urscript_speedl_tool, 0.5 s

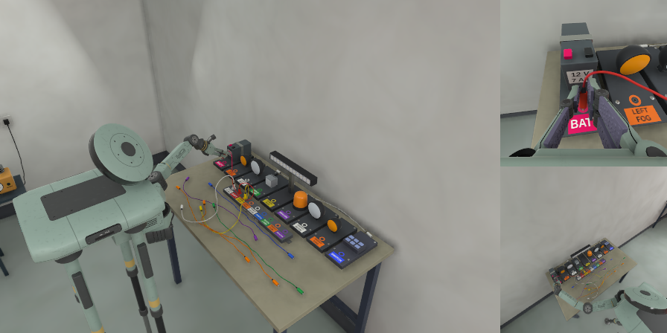R -181 1212 2011, 71 59 39, 48 0 -88, 12. Base. Camera 1301, -1 55 84, 100 1 0

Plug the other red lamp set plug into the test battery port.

speedl(in_tool([-0.008, -0.002, 0.034, 0.04, 0.04, -0.03]), a=5)
rq_move(254)
set_base([0.000, 0.000, 0.000])
